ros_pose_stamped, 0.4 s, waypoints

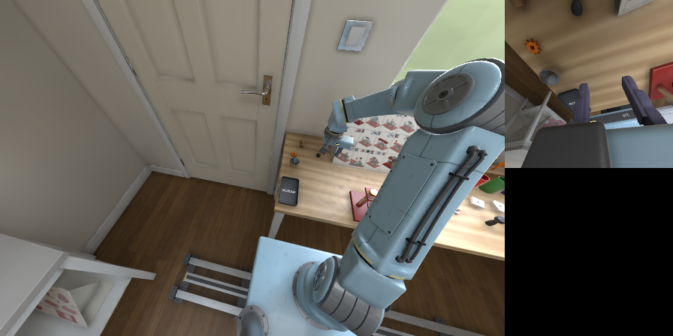R 553 13 132, 0 -1 -100, -15 -99 0, 44. Base. Camera 12 201 660, 58 14 -80, 23 -97 0
pose: {position: {x: 0.5530, y: 0.0131, z: 0.1321}, orientation: {x: 0.997, y: -0.075, z: 0.002, w: 0.002}}
gripper: {position: 0.0443}
base: {forward: 0.0000, left: 0.0000, turn_left: 0.000}

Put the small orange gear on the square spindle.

pose: {position: {x: 0.6176, y: 0.1436, z: 0.0560}, orientation: {x: 0.998, y: 0.060, z: 0.004, w: 0.003}}
